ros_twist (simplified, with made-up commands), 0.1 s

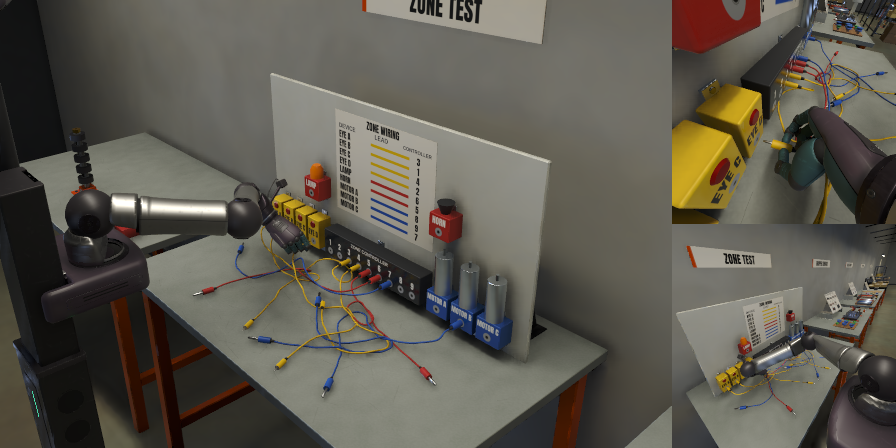R 672 8 49, 48 0 -88, 0 -100 0, 0, tips 17 35 106, 19 56 108, 7 45 62, -10 43 55, -22 42 50. Base. Camera -443 -1529 1077, 56 70 -45, 77 -64 -2

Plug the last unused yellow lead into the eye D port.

twist: {linear: {x: 0.000, y: 0.000, z: 0.000}, angular: {x: 0.00, y: 0.00, z: 0.00}}
gripper: {position: 0.000}
thumb: {thumb_x: -0.010, thumb_y: -0.040, thumb_z: 0.040}
index: {index_x: -0.010, index_y: 0.040, index_z: 0.040}
middle: {middle_x: 0.000, middle_y: 0.000, middle_z: -0.011}
ring: {ring_x: 0.000, ring_y: 0.000, ring_z: 0.000}
little: {little_x: 0.000, little_y: 0.000, little_z: 0.000}
cmd_vel: {linear: {x: 0.000, y: 0.000}, angular: {z: 0.00}}
